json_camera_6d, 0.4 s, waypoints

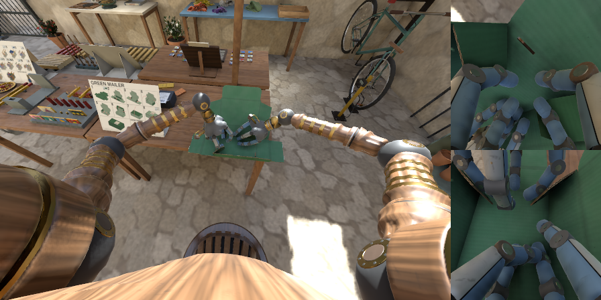R 81 -69 895, -77 33 54, 48 -26 84, 0, tips 0 19 161, 32 5 190, -1 28 189, -28 5 187. L -16 -52 882, 32 57 76, -94 8 34, 42, tips 0 32 176, 29 1 174, 0 -29 175, -30 1 174. Base. Camera 1542, 0 -56 -83
{"right": {"position": [0.081, -0.069, 0.895], "rotation": [-0.414, -0.910, -0.042, 0.479, -0.256, 0.840], "gripper": 0.000, "thumb": [0.000, 0.019, 0.161], "index": [0.032, 0.005, 0.190], "middle": [-0.001, 0.028, 0.189], "ring": [-0.028, 0.005, 0.187]}, "left": {"position": [-0.016, -0.052, 0.882], "rotation": [-0.126, 0.821, -0.557, -0.938, 0.085, 0.337], "gripper": 0.042, "thumb": [0.000, 0.032, 0.176], "index": [0.029, 0.001, 0.174], "middle": [0.000, -0.029, 0.175], "ring": [-0.030, 0.001, 0.174]}, "base": [0.000, 0.000, 0.000]}

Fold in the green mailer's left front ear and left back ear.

{"right": {"position": [0.083, -0.059, 0.910], "rotation": [-0.429, -0.903, -0.033, 0.486, -0.262, 0.834], "gripper": 0.016, "thumb": [0.000, 0.023, 0.160], "index": [0.032, 0.005, 0.190], "middle": [-0.015, 0.058, 0.190], "ring": [-0.060, 0.033, 0.188]}, "left": {"position": [-0.013, -0.051, 0.884], "rotation": [-0.126, 0.820, -0.558, -0.938, 0.085, 0.337], "gripper": 0.065, "thumb": [0.000, 0.042, 0.179], "index": [0.046, 0.000, 0.180], "middle": [0.000, -0.042, 0.179], "ring": [-0.046, -0.001, 0.180]}, "base": [0.000, 0.000, 0.000]}
